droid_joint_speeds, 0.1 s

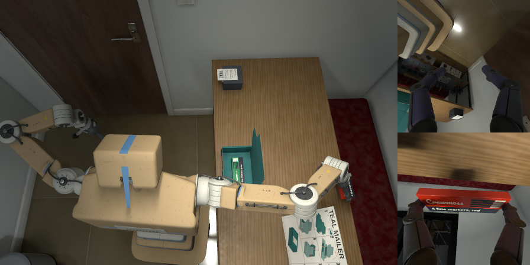R joints 32 109 -56 70 -55 -1 55, 170 -848 178, 8 -49 -87, 99 16 0, 126, tips 0 -81 142, 0 80 142. L joints 109 61 -91 136 -84 10 31, 319 296 196, 15 -15 -98, 71 71 0, 72, tips 0 45 146, 0 -44 147. Torso joints 488. Base. Camera -198 -256 1501, 39 6 -92, 9 -100 -3

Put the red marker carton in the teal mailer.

[-0.01, 0.00, 0.03, -0.03, -0.02, 0.01, -0.02, 0.00, 0.000, 0.000, 0.000, 0.000, 0.000, 0.000, 0.00, -0.01, 0.00, 0.00, 0.00, 0.00, 0.01, 0.43, 0.000, 0.000, 0.000, 0.000, 0.000, 0.000, 0.000, 0.000, 0.000, 0.00]
